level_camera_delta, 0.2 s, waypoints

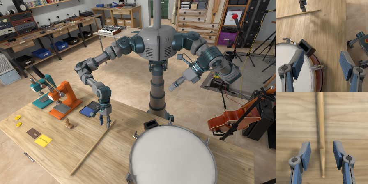R -268 704 565, -15 95 -26, -88 -1 48, 42. L 140 447 575, -68 73 11, 47 31 83, 65. Base. Camera 770, -5 63 77, 100 8 0

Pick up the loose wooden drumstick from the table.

R501524492500500500497 L500500499500500500500 B500500500
